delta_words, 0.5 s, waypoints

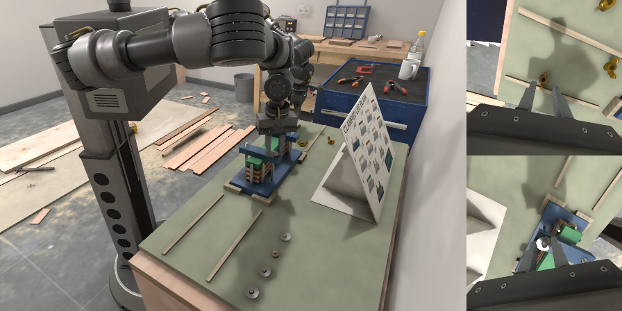R 116 439 703, 0 100 0, -99 0 -14, 27. L 276 521 1121, 0 100 0, -42 0 -91, 32. Base. Camera 600, -1 54 84, 100 2 0

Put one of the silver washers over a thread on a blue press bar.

R right 0 tipaway 0 open 11 L right 0 B500500500
